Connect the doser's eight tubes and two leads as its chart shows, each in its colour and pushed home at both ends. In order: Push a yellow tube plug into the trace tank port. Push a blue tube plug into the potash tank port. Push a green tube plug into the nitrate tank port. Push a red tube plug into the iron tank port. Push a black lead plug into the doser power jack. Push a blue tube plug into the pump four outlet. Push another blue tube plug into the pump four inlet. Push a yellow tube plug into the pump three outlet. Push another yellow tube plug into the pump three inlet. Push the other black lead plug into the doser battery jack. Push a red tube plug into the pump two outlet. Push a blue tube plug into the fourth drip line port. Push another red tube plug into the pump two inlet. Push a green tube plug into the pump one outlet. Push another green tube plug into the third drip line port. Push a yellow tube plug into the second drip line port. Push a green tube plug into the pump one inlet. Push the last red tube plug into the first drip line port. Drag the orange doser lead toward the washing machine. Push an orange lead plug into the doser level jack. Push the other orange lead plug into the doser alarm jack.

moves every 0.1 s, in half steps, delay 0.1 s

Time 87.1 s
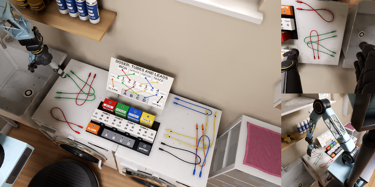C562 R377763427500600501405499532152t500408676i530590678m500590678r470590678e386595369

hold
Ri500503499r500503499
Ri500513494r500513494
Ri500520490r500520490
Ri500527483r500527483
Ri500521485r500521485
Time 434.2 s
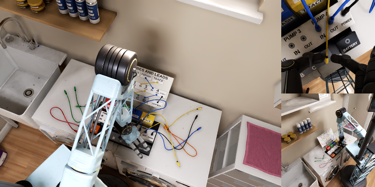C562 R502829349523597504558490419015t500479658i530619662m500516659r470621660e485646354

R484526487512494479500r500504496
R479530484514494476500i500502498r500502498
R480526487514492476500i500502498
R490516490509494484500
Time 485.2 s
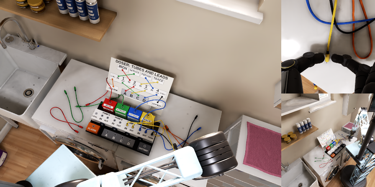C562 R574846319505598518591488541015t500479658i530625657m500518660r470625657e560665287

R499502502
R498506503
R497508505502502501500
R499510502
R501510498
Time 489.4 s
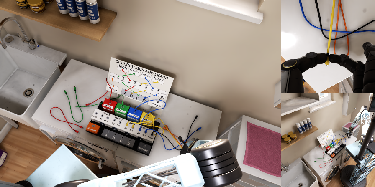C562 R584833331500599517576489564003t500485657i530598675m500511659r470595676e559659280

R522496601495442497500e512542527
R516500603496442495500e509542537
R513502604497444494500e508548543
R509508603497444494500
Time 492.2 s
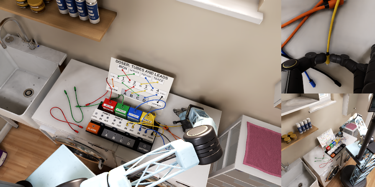C562 R588849380499599510480490597006t500484658i530614666m500513660r470613666e563693302

Rt500497500m500502500
Rt500495500m500504500
Rt500497500
Ri500505496m500503500r500505496
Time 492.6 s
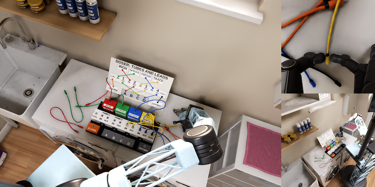C562 R587849380499599510480490597012t500481658i530614666m500516660r470613666e563693302

Ri500507494r500508494
R499488502496500500500i500508493r500509493
R500474500493500501500i500506495r500507495
R499448502i500504496
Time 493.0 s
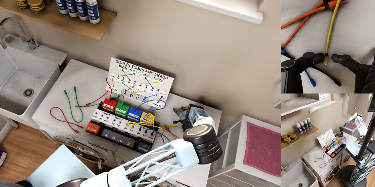C562 R587848380499600508480492598015t500480658i530621660m500518660r470621660e563692303

R500426500497498501500i500502498r500502498
R516426509500480500500
R538446519500458500500i500503497r500501499
R560478529500446500500i500503497
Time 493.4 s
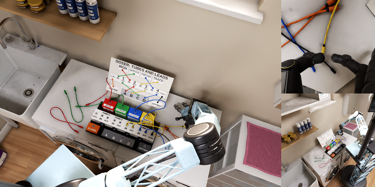C562 R589834381499600507470493595015t500480658i530621661m500518660r470624657e562683301

R572502535501442498500
R575520537501440498500i500503497e517594498
R573528538503442499500i500503497e511602509
R554542526503452499500i500503497
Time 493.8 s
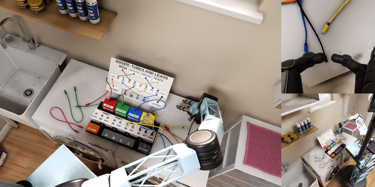C562 R606835389496600506430493571015t500480658i530619662m500518660r470625657e566702299

R528556516502464497500i500503497
R510558508502478497500i500507494
R503550504i500507494
R500532500i500507493
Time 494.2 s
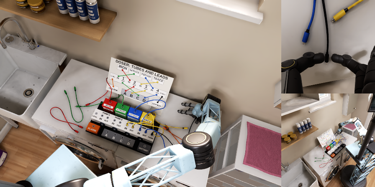C562 R610845391495600506418493557015t500480658i530620661m500518660r470625657e565713302

Ri500503497
R498502499
hold
hold
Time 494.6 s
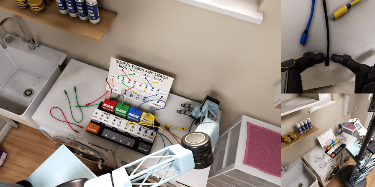C562 R610848391496600506418493557015t500480658i530625656m500518660r470625657e565716303

hold
hold
hold
R501500503
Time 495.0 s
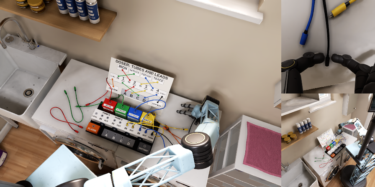C562 R610848391496600506418493557015t500480658i530625656m500518660r470625657e565716303

R503500506502502501500
R506502510503502504500
R506504510503502504500
R504506509
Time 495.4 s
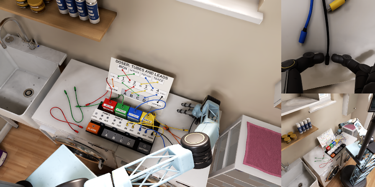C562 R611849392495600507419491558015t500480658i530625656m500518660r470625657e565718303

R503504506
R502506505
R503508504
R502510505
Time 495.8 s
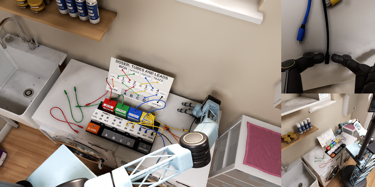C562 R612850394494600508419491558015t500480658i530625656m500518660r470625657e564720305

R500500500
hold
hold
R498500499
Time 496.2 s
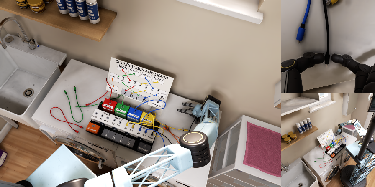C562 R612850394495600508419491558014t500480657i530625656m500518660r470625657e564720305

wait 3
R500498500t500501501m500498500
Rt500504501m500495500
Rt500505500m500495500
Rt500505500m500495500
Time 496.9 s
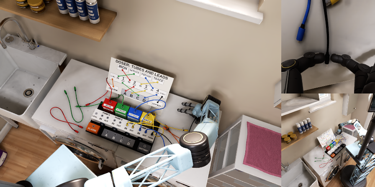C562 R612850394494600508419491558010t500482658i530625656m500515660r470625657e564720305

Rt500504500m500495500
Rt500501498i500499501m500495497r500499501
Rt500506495i500493506m500486491r500494505
Rt500508494m500484489r500493506
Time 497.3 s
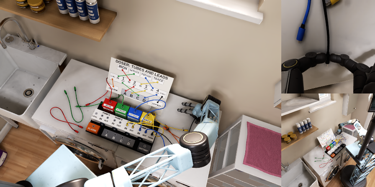C562 R612850394494600508419491558004t500484658i530624657m500512660r470624657e564720305

Rt500507496i500492506m500488493r500492506
Rt500509495i500492506m500486492r500492506
Ri500492506m500485492r500492506
R500496500t500510495i500492505m500484491r500492505
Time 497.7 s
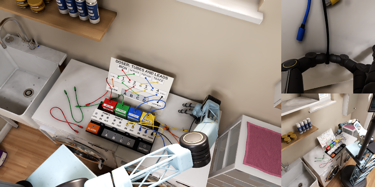C562 R612850394494600508419491558004t500484657i530614665m500511660r470614665e564720305

R500492500i500492505r500492505
R500486500t500511494i500493504m500483490r500493504
R498482499i500494503m500482489r500494503
R501478498
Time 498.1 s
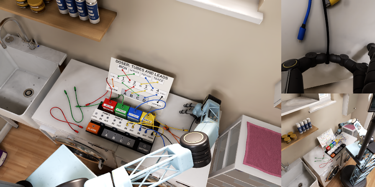C562 R612848394494600508419491558003t500485658i530605671m500511660r470605671e564719305

R501476498t500512493i500497502m500481488r500497502
R500484500i500497502m500480487r500497502
hold
Rt500513492i500497502m500479486r500497502
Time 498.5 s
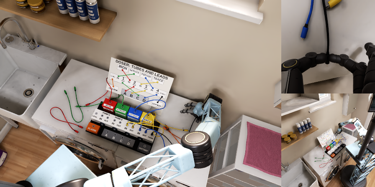C562 R612844393495600508419491558003t500485658i530601673m500511660r470601673e565715304

hold
R500496500t500514491i500497501m500477485r500497501
R500474500499496502500
R499448497495490504500i500497501m500477484r500497501
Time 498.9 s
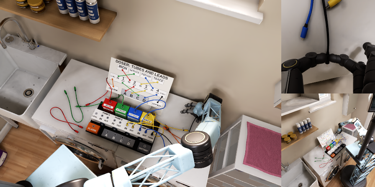C562 R612843393494600508419491558003t500485658i530597675m500511660r470597675e565715304

R494432483487476507500
R483432468480462512500
R474438456474452513500
R471440445471450511500e493468512
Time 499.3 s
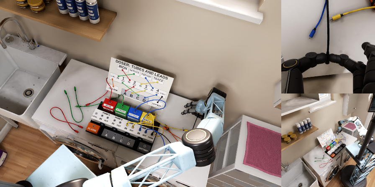C562 R609830389489599496409491541003t500485658i530596676m500511660r470596676e564708304

R467442440468448508500e491460511
R464442437467448507500
R456448439466448504500
R449454440467448502500
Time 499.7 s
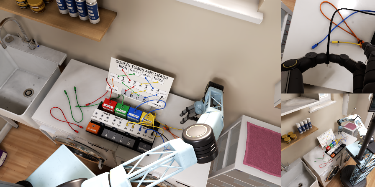C562 R601817374492594468400492502003t500485658i530596676m500511660r470596676e562695306

R442458440467448498500
R438462438467448493500e475428516
R436466439468448491500e472430517
R436466439469448490500e466428520
